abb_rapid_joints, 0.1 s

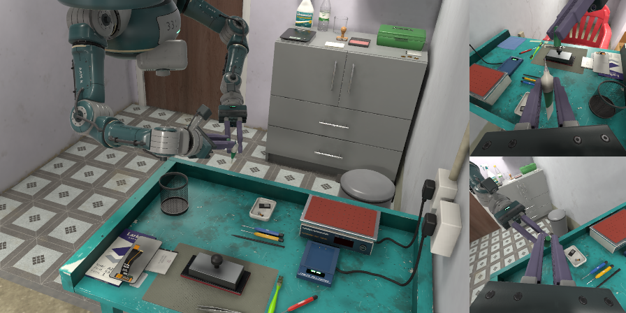R joints 13 33 4 82 97 -83 123, 377 -172 948, 30 87 -38, 84 -43 -33, 12. L joints 64 22 -108 89 -14 -12 -97, 372 -101 888, 37 -80 -47, -91 -42 0, 19. Torso joints 593. Camera 718 -1079 1497, -28 80 -52, 93 35 4
T_ROB_R: MoveAbsJ [13.1,32.8,3.8,82.5,97.0,-82.8,123.4], vmax, fine, tool0;
T_ROB_R: g_MoveTo 11.9;
T_ROB_L: MoveAbsJ [63.6,22.0,-107.9,89.5,-13.7,-11.6,-97.4], vmax, fine, tool0;
T_ROB_L: g_MoveTo 19.1;
Set_torso [592.9];

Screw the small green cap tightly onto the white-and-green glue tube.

T_ROB_R: MoveAbsJ [19.3,29.9,-0.1,77.5,98.3,-85.8,122.1], vmax, fine, tool0;
T_ROB_R: g_MoveTo 9.4;
T_ROB_L: MoveAbsJ [63.6,22.0,-107.9,89.5,-13.7,-11.5,-97.4], vmax, fine, tool0;
T_ROB_L: g_MoveTo 12.5;
